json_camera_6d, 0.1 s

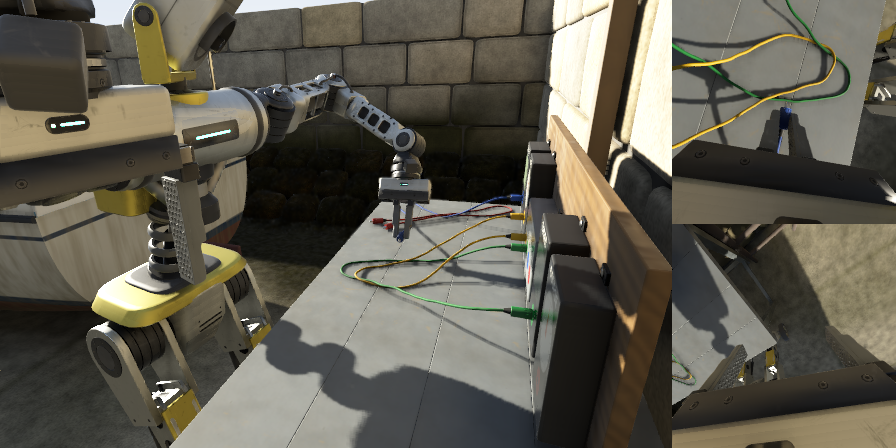R -142 46 257, 4 93 36, -66 30 -69, 110. L 147 20 950, -11 99 -13, -95 -7 29, 13. Base. Camera 422, -4 -93 -36
{"right": {"position": [-0.142, 0.046, 0.257], "rotation": [0.748, 0.210, -0.630, -0.663, 0.295, -0.688], "gripper": 0.110}, "left": {"position": [0.147, 0.020, 0.950], "rotation": [-0.278, -0.151, -0.949, -0.955, -0.066, 0.290], "gripper": 0.013}, "base": [0.000, 0.000, 0.000]}

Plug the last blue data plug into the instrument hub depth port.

{"right": {"position": [-0.142, 0.046, 0.257], "rotation": [0.748, 0.210, -0.630, -0.663, 0.296, -0.688], "gripper": 0.110}, "left": {"position": [0.158, -0.002, 0.918], "rotation": [-0.122, -0.154, -0.980, -0.992, 0.001, 0.124], "gripper": 0.000}, "base": [0.000, 0.000, -0.001]}
